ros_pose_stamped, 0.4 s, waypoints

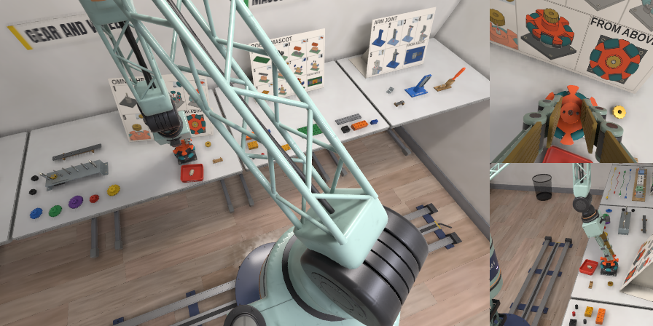R 679 272 118, 41 0 -91, 0 -100 0, 32. Camera 43 189 919, 48 -16 -87, -32 -95 0
pose: {position: {x: 0.6790, y: 0.2723, z: 0.1181}, orientation: {x: 0.978, y: -0.002, z: 0.209, w: 0.000}}
gripper: {position: 0.0323}

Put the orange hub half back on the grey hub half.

pose: {position: {x: 0.6802, y: 0.2721, z: 0.1094}, orientation: {x: 0.978, y: -0.002, z: 0.210, w: 0.000}}
gripper: {position: 0.0235}
